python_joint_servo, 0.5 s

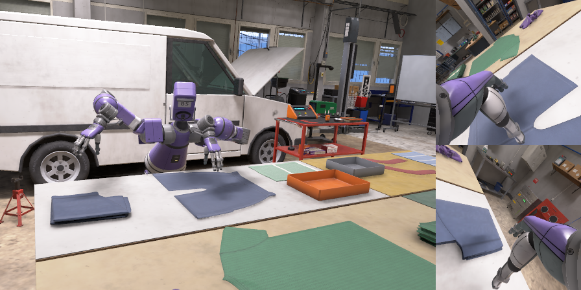R joints 52 132 -20 103 87 -59 60, 433 -574 198, 0 -17 -99, 63 -76 13, 96, tips 15 -12 123, 21 106 124, 4 106 125, -13 107 122. L joints 132 16 -73 95 60 -98 71, 581 -25 137, 0 0 -100, -100 0 0, 96, tips 15 12 123, 21 -106 124, 4 -106 125, -13 -107 122. Torso joints 254. Base. Camera 2077 -787 615, -86 46 -22, 46 89 5
right.servo_j([0.913, 2.297, -0.355, 1.801, 1.524, -1.033, 1.052])
right.gripper.move(0.096)
right.move_thumb(0.015, -0.012, 0.123)
right.move_index(0.021, 0.106, 0.124)
right.move_middle(0.004, 0.106, 0.125)
right.move_ring(-0.013, 0.107, 0.122)
left.servo_j([2.309, 0.287, -1.277, 1.651, 1.052, -1.717, 1.247])
left.gripper.move(0.096)
left.move_thumb(0.015, 0.012, 0.123)
left.move_index(0.021, -0.106, 0.124)
left.move_middle(0.004, -0.106, 0.125)
left.move_ring(-0.013, -0.107, 0.122)
torso.move(0.254)
base.move(0.000, 0.000, 0.000)

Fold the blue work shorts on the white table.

right.servo_j([0.926, 2.299, -0.364, 1.809, 1.523, -1.032, 1.051])
left.servo_j([2.311, 0.288, -1.276, 1.658, 1.053, -1.722, 1.252])
base.move(-0.041, 0.004, -0.002)
